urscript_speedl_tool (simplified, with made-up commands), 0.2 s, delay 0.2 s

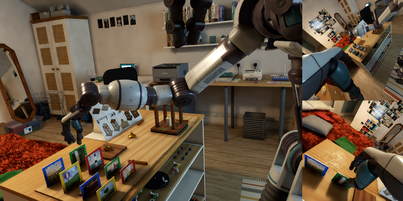R -394 428 1011, 1 100 0, -87 1 49, 29, tips 21 33 153, 33 83 154, 9 82 155. L 95 -4 293, 0 100 -1, 59 0 -81, 119, tips 22 14 152, 30 -130 154, 6 -130 154. Base. Camera 568, -2 25 97, 100 8 0

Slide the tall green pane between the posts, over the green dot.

right: speedl(in_tool([-0.001, -0.004, 0.020, 0.00, 0.00, 0.00]), a=5)
right: rq_move(200)
right: set_thumb([-0.003, 0.017, 0.001])
right: set_index([0.000, -0.005, 0.000])
right: set_middle([0.000, -0.010, 0.000])
left: speedl(in_tool([0.000, 0.000, 0.000, 0.00, 0.00, 0.00]), a=5)
left: rq_move(0)
left: set_thumb([0.000, 0.000, 0.000])
left: set_index([0.000, 0.000, 0.000])
left: set_middle([0.000, 0.000, 0.000])
set_base([0.000, 0.000, 0.00])
